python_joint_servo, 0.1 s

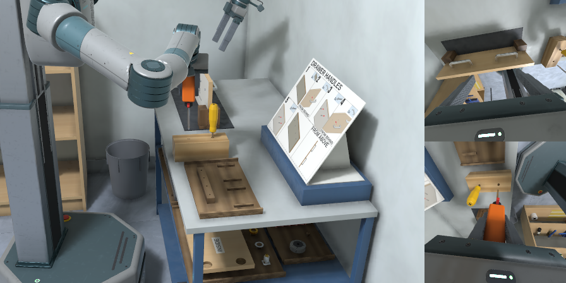R joints 73 44 -80 129 82 -66 -7, 465 -56 242, 1 50 -87, -100 0 -1, 42. L joints 91 49 -91 85 110 -106 -130, 563 345 295, -42 -10 -90, 21 -98 1, 120. Torso joints 753. Base. Camera 545 -1739 902, 0 89 -45, 100 1 3
right.servo_j([1.281, 0.772, -1.402, 2.255, 1.437, -1.151, -0.129])
right.gripper.move(0.042)
left.servo_j([1.586, 0.859, -1.589, 1.486, 1.927, -1.845, -2.261])
left.gripper.move(0.120)
torso.move(0.753)
base.move(0.000, 0.000, 0.000)

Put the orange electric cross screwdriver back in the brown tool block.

right.servo_j([1.271, 0.772, -1.411, 2.242, 1.431, -1.153, -0.145])
right.gripper.move(0.031)
